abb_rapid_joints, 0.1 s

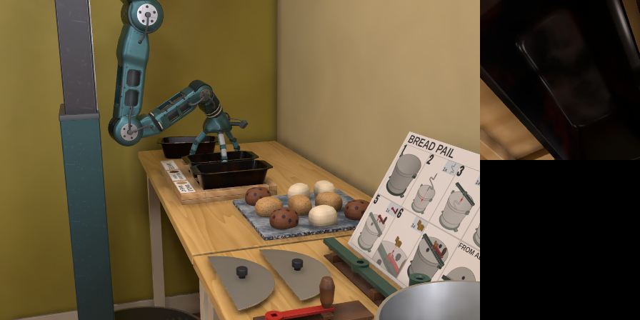R joints -10 -18 137 13 -81 162, 314 65 70, 0 0 -100, -87 -50 0, 148, tips 0 -93 148, 79 46 148, -80 46 148. Torso joints 685. Base. Camera -112 -1732 529, 26 93 -24, 96 -27 -1
MoveAbsJ [-9.9,-17.7,137.1,12.7,-81.2,162.5], vmax, fine, tool0;
g_MoveTo 147.8;
Set_thumb [0.0,-92.7,147.7];
Set_index [79.4,45.9,147.8];
Set_middle [-79.7,46.0,147.7];
Set_torso [684.8];
Set_base [0.0,0.0,0.0];

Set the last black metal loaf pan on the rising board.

MoveAbsJ [-9.8,-16.4,139.8,12.8,-85.2,163.1], vmax, fine, tool0;
Set_thumb [0.0,-94.1,146.7];
Set_index [80.1,46.5,147.6];
Set_middle [-81.3,46.9,146.7];
Set_base [0.2,0.0,0.0];
